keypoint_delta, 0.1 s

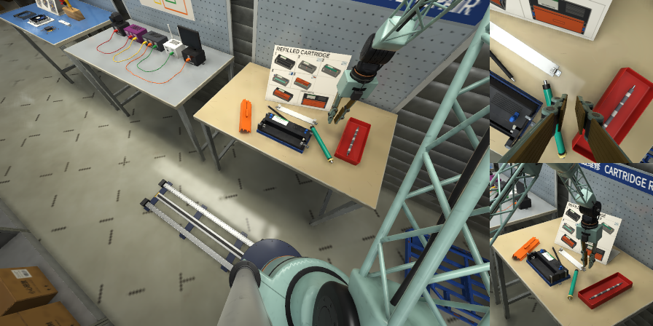R 475 649 626, 2 100 0, 99 -2 -12, 21. Camera 759, 0 88 48, 100 0 0

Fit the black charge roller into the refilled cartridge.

R442501530497500492497501508
